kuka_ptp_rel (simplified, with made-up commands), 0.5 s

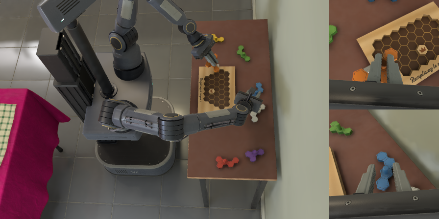R joints 13 57 23 71 26 35 89, 672 -38 816, 36 76 -54, 90 -43 -1, 30. L joints -27 21 -22 121 45 10 106, 491 104 847, 53 -36 -77, -56 -83 0, 9. Torso joints 379. Base. Camera 519 -868 2386, -14 42 -89, 99 7 -13

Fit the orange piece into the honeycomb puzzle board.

L: PTP_REL {A1 -27.01, A2 10.04, A3 -13.41, A4 2.51, A5 17.14, A6 -17.07, A7 16.98}
L: GRIP(0.3)
